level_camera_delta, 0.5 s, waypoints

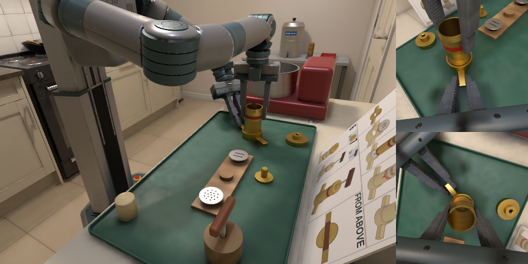R 167 321 711, 0 100 0, 93 0 -37, 55. L 141 384 773, 27 73 -63, -92 0 -40, 18. Base. Camera 1210, -2 47 88, 100 4 0

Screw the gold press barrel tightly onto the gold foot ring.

R500500500501367500511 L500500500500500500482 B500500500
